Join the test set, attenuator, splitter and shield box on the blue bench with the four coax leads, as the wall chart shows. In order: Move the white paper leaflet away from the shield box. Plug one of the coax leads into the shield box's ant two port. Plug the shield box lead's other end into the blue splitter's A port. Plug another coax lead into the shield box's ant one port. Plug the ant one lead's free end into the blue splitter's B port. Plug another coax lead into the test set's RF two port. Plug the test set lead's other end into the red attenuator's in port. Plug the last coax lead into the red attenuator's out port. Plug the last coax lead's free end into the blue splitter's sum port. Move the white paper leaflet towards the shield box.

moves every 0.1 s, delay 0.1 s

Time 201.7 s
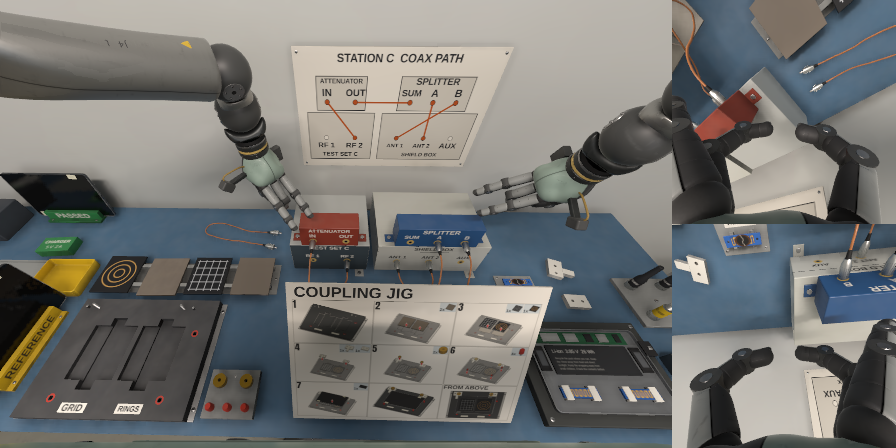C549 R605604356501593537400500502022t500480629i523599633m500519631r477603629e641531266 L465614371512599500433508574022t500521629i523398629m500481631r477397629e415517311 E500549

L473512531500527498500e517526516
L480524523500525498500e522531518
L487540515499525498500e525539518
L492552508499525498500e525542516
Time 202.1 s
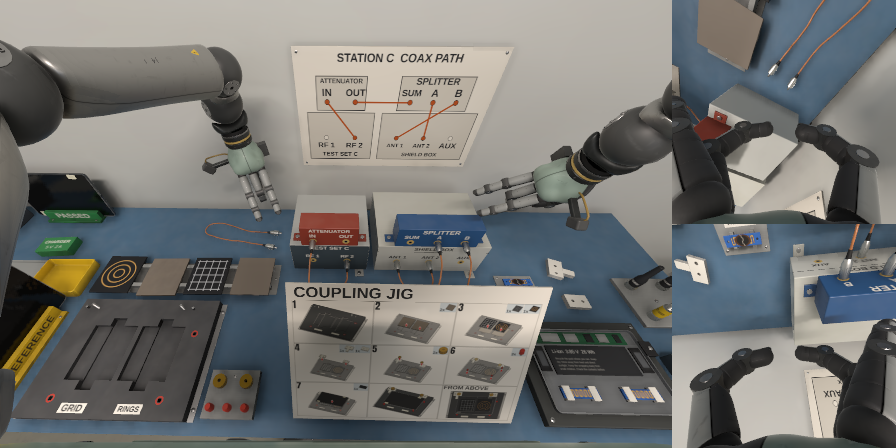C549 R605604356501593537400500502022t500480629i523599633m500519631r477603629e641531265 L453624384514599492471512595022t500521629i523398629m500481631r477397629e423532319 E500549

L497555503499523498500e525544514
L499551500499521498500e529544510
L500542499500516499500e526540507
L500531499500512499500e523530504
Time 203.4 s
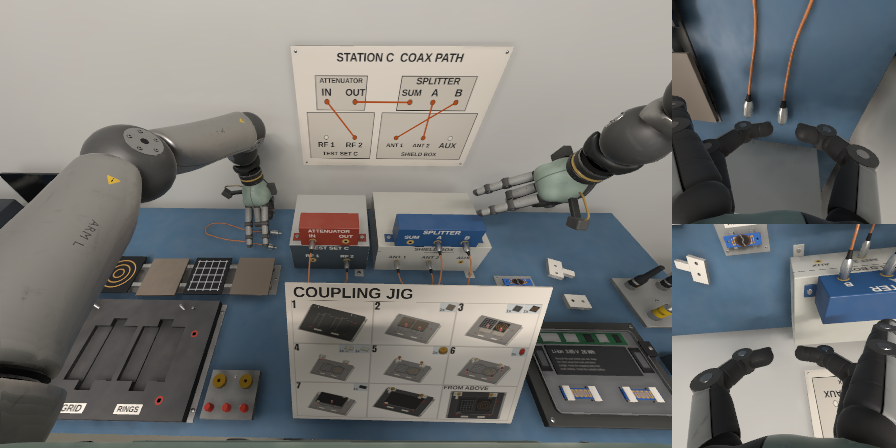C549 R605604356501593537400500502022t500480629i523599633m500519631r477603629e641531265 L453651385513598484507515599022t500521629i523398629m500481631r477397629e436553323 E500549

L498499496
hold
hold
L499499498
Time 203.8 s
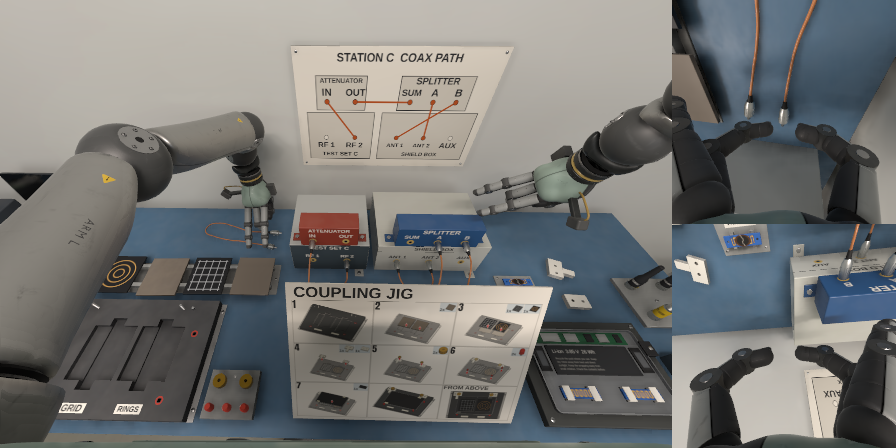C549 R605604356501593537400500502022t500480629i523599633m500519631r477603629e641531265 L452651385513598485507515599022t500521629i523398629m500481631r477397629e435553323 E500549

hold
L499504498
L499513497
L499520496
L499521496501500500500
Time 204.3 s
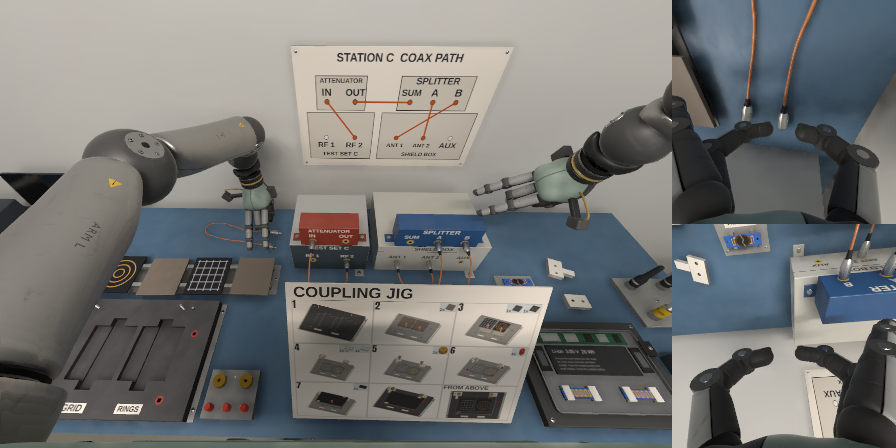C549 R605604356501593537400500502022t500480629i523599633m500519631r477603629e641531265 L452655385513598484507515599022t500521629i523398629m500481631r477397629e436555323 E500549

L499517497
L498513497
L499508498
hold
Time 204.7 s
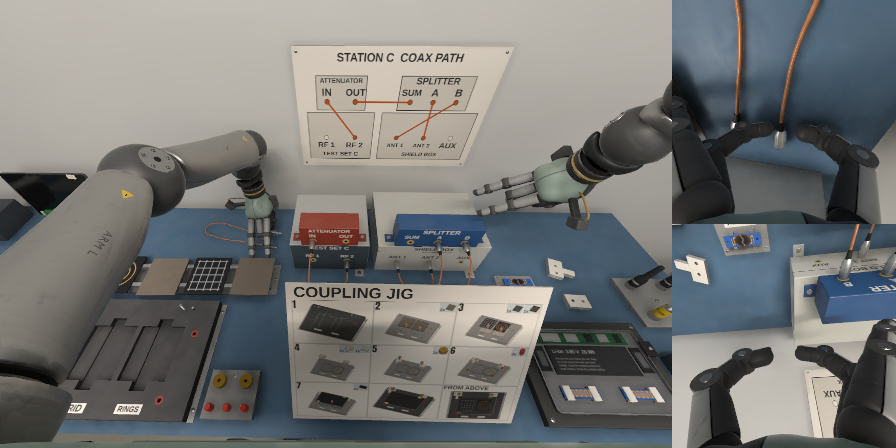C549 R605604356501593537400500502022t500480629i523599633m500519631r477603629e641531265 L452662384513598485507514599022t500521628i523397629m500481631r477397629e437560323 E500549

hold
Lt500500502
hold
L499502496t500498502m500504500
L499502495t500497501m500505500
Lt500496501m500505500
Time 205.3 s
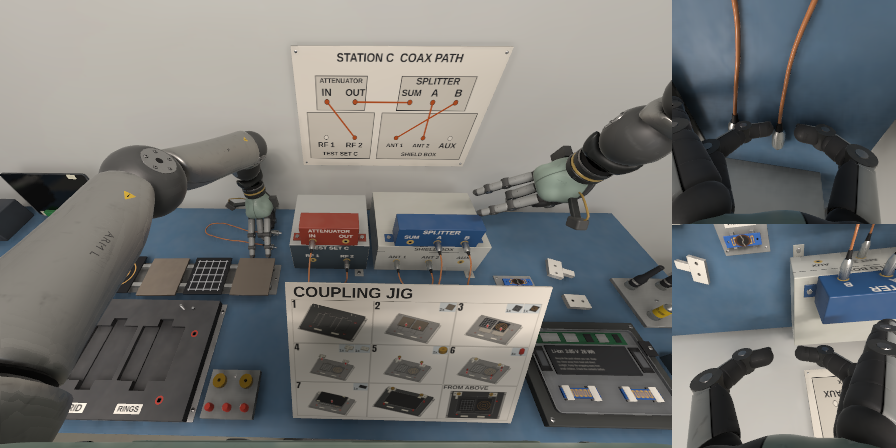C549 R605604356501593537400500502022t500480629i523599633m500519631r477603629e641531266 L452662385513598486507513599020t500520628i523396628m500482631r477397629e437560323 E500549

Lm500505500
Lt500497501m500505500
Lt500497501m500505500
Lt500497501m500505500
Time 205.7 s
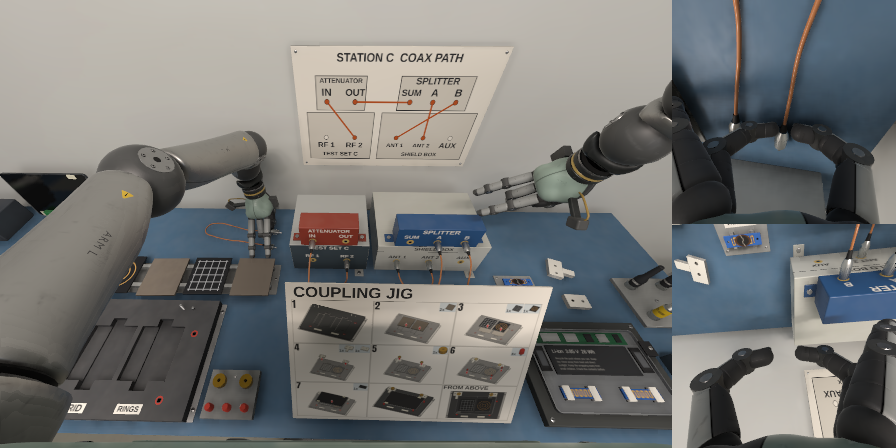C549 R605604356501593537400500502022t500480629i523599633m500519631r477603629e641531266 L452662384513598486507514599011t500516628i523396628m500488631r477397629e436560323 E500549

Lt500497501m500505500
Lt500497501m500505500
Lt500496497i500503503m500509494r500502502
Lt500488492i500506505m500521484r500506505
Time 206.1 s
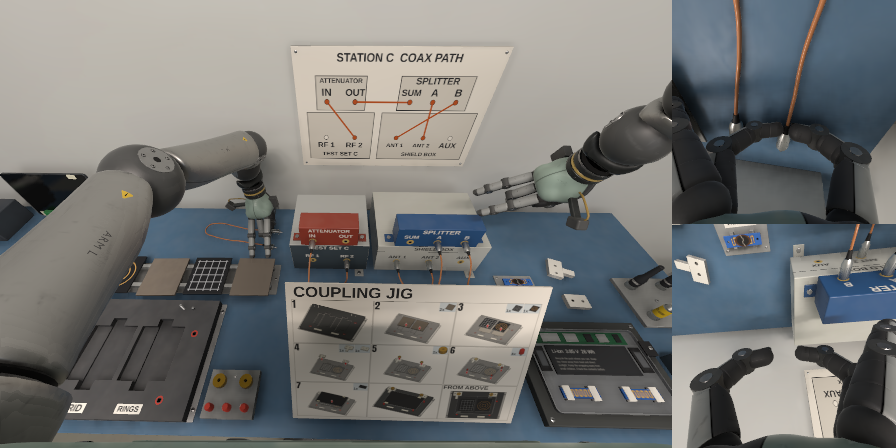C549 R605604356501593537400500502022t500480629i523599633m500519631r477603629e641531266 L452662384513598486507513599004t500514629i523396628m500492631r477397629e436560323 E500549

Lt500481486m500529473
Lt500480486m500529474r500506505
Lr500506505
L499501498t500482488m500528476r500506505
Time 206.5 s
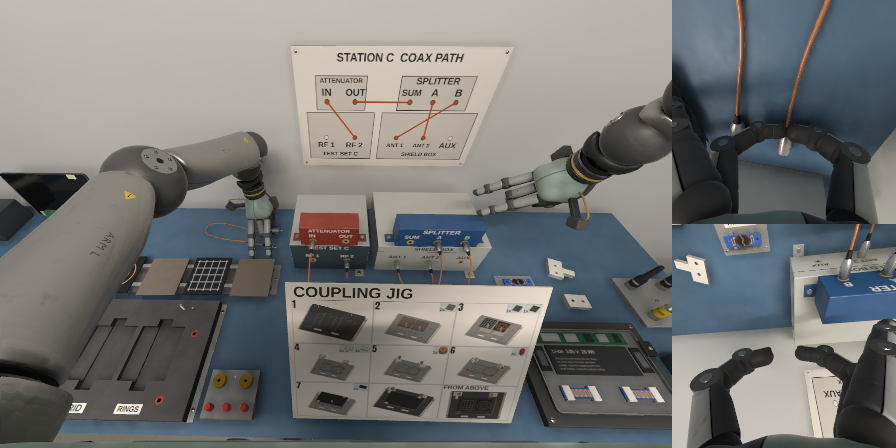C549 R605604356501593537400500502022t500480629i523599633m500519631r477603629e641531265 L452662384513598484507515599000t500511627i523397628m500495629r477403634e437561323 E500549

Lt500483489i500506505m500526479r500507505
Lt500484490m500525481r500503502
Lm500526479
Lt500483488r500501501
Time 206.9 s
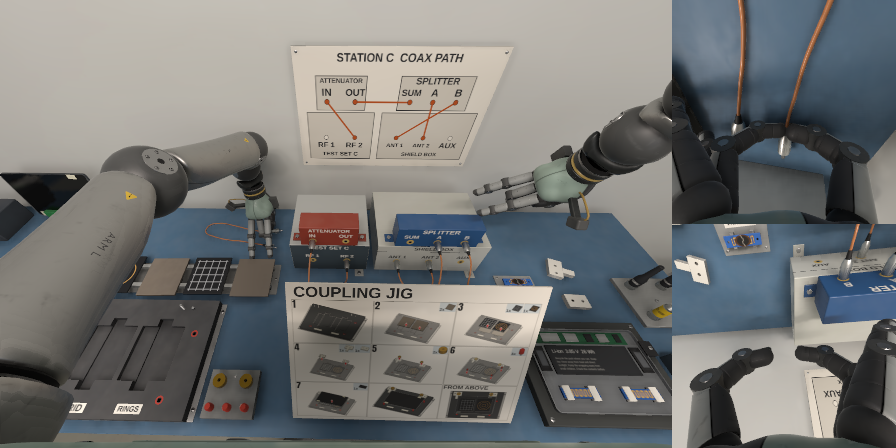C549 R605604356501593537400500502022t500480629i523599633m500519631r477603629e641531266 L452662384512598484507515599000t500511628i523397629m500495630r477410639e437561323 E500549

Lt500482488i500506505m500527477r500502501
L499497499
L499479499t500481487m500528476r500501500
L499458499t500481486i500506505m500529474r500502501
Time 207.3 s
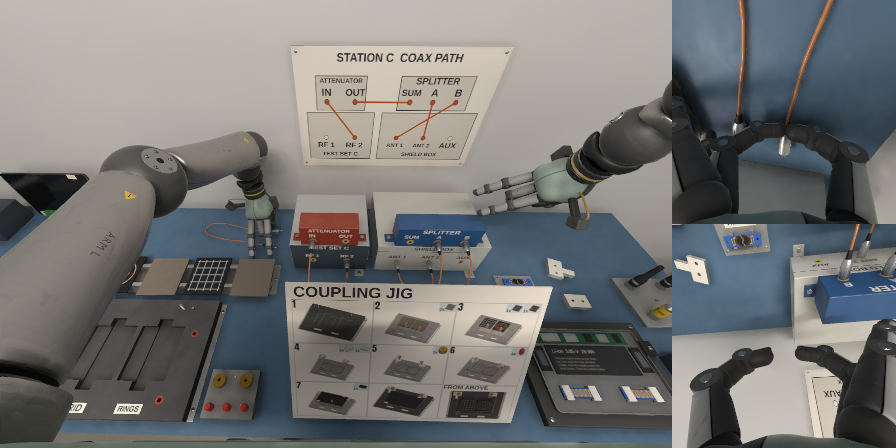C549 R605604356501593537400500502022t500480629i523599633m500519631r477603629e641531265 L452661383512598484507515599000t500511629i523400631m500495631r477412640e435558323 E500549

L499443498i500506505r500505503
L499438497t500484488i500506505m500526479r500507504
L498436498500499500500t500487492i500507505m500521485r500507504
L498437498500496499500t500487491i500507504m500522484r500504502
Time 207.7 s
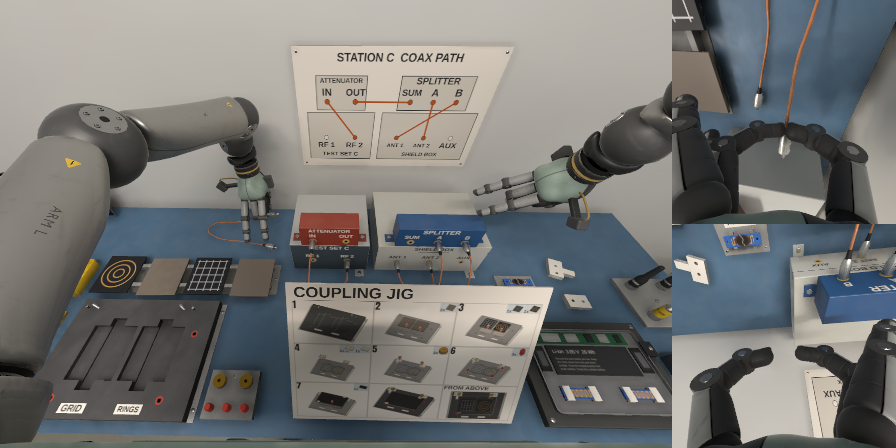C549 R605603356501593537400500502022t500480629i523599633m500519631r477603629e641531265 L452637384513598486507513599000t500511629i523407637m500495631r477417643e429540322 E500549

L497437498500492498500t500484489i500507504m500525480
L495437499501487498500t500482487i500507504m500527477e493466490
L494437500502478497500t500480485i500507504m500530473r500501500e484466486
L491438500503471495500t500481485i500507504m500529474e473467481
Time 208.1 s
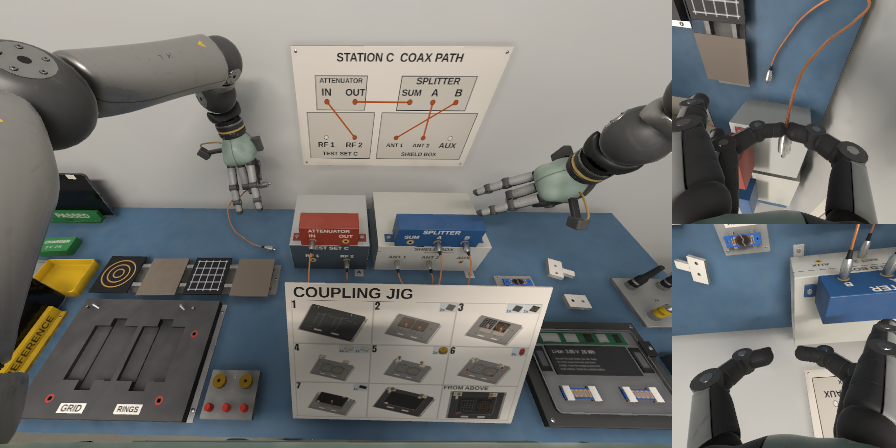C549 R605604355501593537400500502022t500480629i523599633m500519631r477603629e641531265 L451609384517598490491512599000t500511629i523415642m500495631r477420645e423524316 E500549

L490440501504467495500t500484489i500507503m500525480r500503501e471470478
L490439502505465495500t500487491i500506503m500521485r500505502e473473477
L491440502505465496500t500488492m500520486e478475477
L491440502506465497500t500486490i500502501m500522483r500502501e484475477
